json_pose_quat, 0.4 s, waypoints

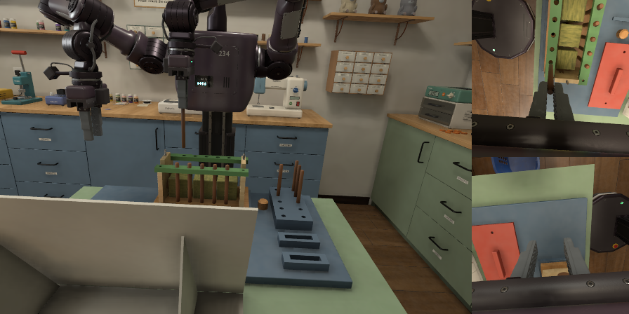R 460 -277 214, 0 0 -100, -100 0 0, 36. L 395 -60 291, -1 0 -100, 100 0 -1, 9. Base. Camera 1146 89 409, -94 0 -33, -2 100 5
{"right": {"position": [0.460, -0.277, 0.214], "rotation": [0.001, -0.707, 0.707, 0.000], "gripper": 0.036}, "left": {"position": [0.395, -0.060, 0.291], "rotation": [0.003, -0.707, -0.707, 0.002], "gripper": 0.009}, "base": [0.000, 0.000, 0.000]}

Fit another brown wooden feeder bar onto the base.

{"right": {"position": [0.460, -0.276, 0.214], "rotation": [0.000, -0.708, 0.706, -0.001]}, "left": {"position": [0.396, -0.060, 0.214], "rotation": [0.003, -0.707, -0.707, 0.003], "gripper": 0.000}}
